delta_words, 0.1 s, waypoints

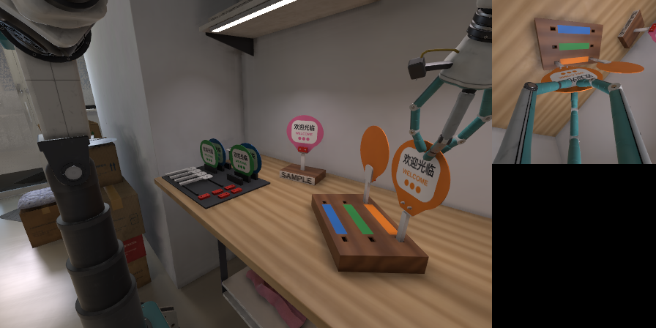R 348 125 422, 11 89 44, 56 -43 71, 13, tips 0 -12 199, 10 6 199, -12 8 199. Base. Camera 1209, -1 31 95, 100 4 0

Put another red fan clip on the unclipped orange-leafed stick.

R left 1 tipaway 0 open 7t500496500i503502500m497502500 B500500500
